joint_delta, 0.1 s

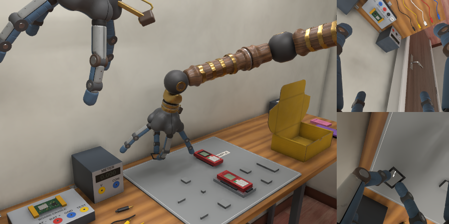R joints 26 72 -99 77 64 -68 -84, 812 -74 74, 23 5 -97, -76 63 -15, 19, tips 0 -19 179, 135 0 167, 0 20 179, -134 0 166. L joints -43 106 81 117 -82 -76 -88, 704 408 502, 48 14 -87, -87 19 -45, 195, tips 0 110 179, 110 0 179, 0 -110 179, -110 0 179. Torso joints 469. Camera 229 787 606, 50 -80 -34, -85 -53 1

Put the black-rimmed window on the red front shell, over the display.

R571495463631359554649485t500502498i500500500m500497498r500500500 L500499501500501501500500
